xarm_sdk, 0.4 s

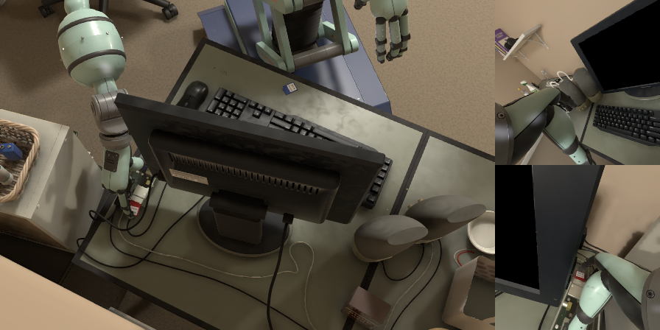R 544 -596 26, 16 26 -95, 74 -67 -5, 84, tips 14 -25 118, 22 107 123, 6 41 64, -10 38 59. L 506 -92 329, 0 0 -100, -100 0 0, 96, tips 15 12 123, 21 -106 124, 4 -106 125, -13 -107 122. Camera 1006 -490 1240, -34 10 -94, 33 94 -2
right.set_servo_cartesian([544.3, -596.2, 26.0, -176.7, -17.3, 47.0])
right.set_gripper_position(744)
right.move_thumb(13.9, -25.2, 117.5)
right.move_index(21.6, 107.2, 122.6)
right.move_middle(5.8, 40.6, 64.4)
right.move_ring(-10.0, 37.8, 58.7)
left.set_servo_cartesian([505.6, -91.7, 328.8, -179.9, 0.1, -89.9])
left.set_gripper_position(850)
left.move_thumb(15.1, 12.0, 123.1)
left.move_index(21.1, -105.7, 124.2)
left.move_middle(4.0, -106.2, 125.3)
left.move_ring(-12.5, -106.9, 121.6)

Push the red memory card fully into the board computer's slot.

right.set_servo_cartesian([544.3, -595.7, 27.1, -177.9, -17.3, 47.0])
right.set_gripper_position(745)
right.move_thumb(14.9, -27.2, 116.5)
right.move_index(21.4, 105.0, 123.3)
right.move_middle(5.8, 40.7, 64.6)
left.set_servo_cartesian([505.5, -91.6, 328.9, -179.9, 0.1, -89.9])
